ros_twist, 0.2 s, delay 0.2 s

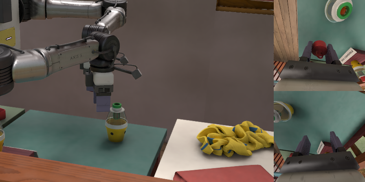R 521 -182 192, 0 0 -100, 43 -90 0, 60. L 428 22 174, -1 0 -100, 8 -100 0, 40. Base. Camera 866 -1263 616, -21 93 -32, 97 23 5

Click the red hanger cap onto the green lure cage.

right_twist: {linear: {x: 0.000, y: 0.000, z: 0.000}, angular: {x: 0.00, y: 0.00, z: 0.00}}
right_gripper: {position: 0.060}
left_twist: {linear: {x: 0.152, y: -0.058, z: -0.019}, angular: {x: 0.00, y: 0.01, z: 0.40}}
left_gripper: {position: 0.039}
cmd_vel: {linear: {x: 0.000, y: 0.000}, angular: {z: 0.00}}
